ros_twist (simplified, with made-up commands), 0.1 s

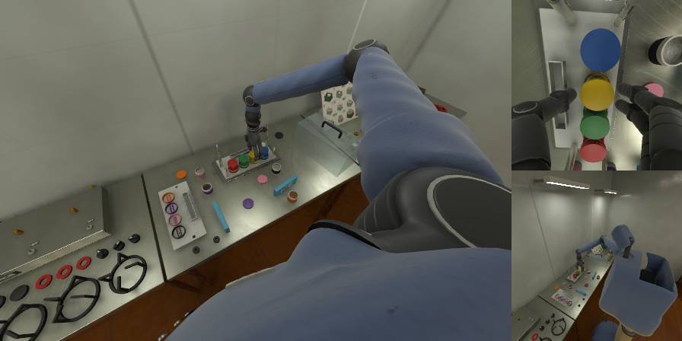R 774 -411 91, 0 0 -100, -100 2 0, 66, tips 0 -45 177, 15 43 178, -15 44 178. Base. Head -30 52. Camera 123 -46 887, 53 -31 -79, -50 -86 0

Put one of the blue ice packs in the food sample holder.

twist: {linear: {x: 0.000, y: 0.000, z: 0.000}, angular: {x: 0.00, y: 0.00, z: 0.00}}
gripper: {position: 0.071}
thumb: {thumb_x: 0.000, thumb_y: 0.000, thumb_z: 0.000}
index: {index_x: 0.000, index_y: 0.000, index_z: 0.000}
middle: {middle_x: 0.000, middle_y: 0.000, middle_z: 0.000}
cmd_vel: {linear: {x: 0.000, y: 0.000}, angular: {z: 0.00}}
head: {pan: 0.00, tilt: 0.00}
